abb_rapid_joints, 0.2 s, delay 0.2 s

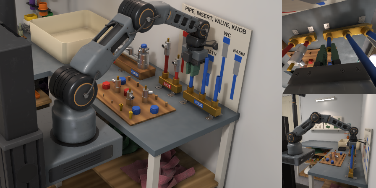R joints -5 48 68 0 64 5, 634 52 899, 1 1 -100, 1 -100 -1, 15. Torso joints 450. Base. Camera -546 -1057 1667, 56 67 -48, 79 -62 5
MoveAbsJ [-5.0,47.8,67.6,0.3,64.2,4.5], vmax, fine, tool0;
g_MoveTo 14.8;
Set_torso [450.5];
Set_base [0.0,0.0,0.0];

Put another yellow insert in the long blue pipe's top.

MoveAbsJ [-5.1,47.4,67.6,0.4,64.5,4.6], vmax, fine, tool0;
g_MoveTo 25.2;
Set_base [-0.1,0.0,0.0];
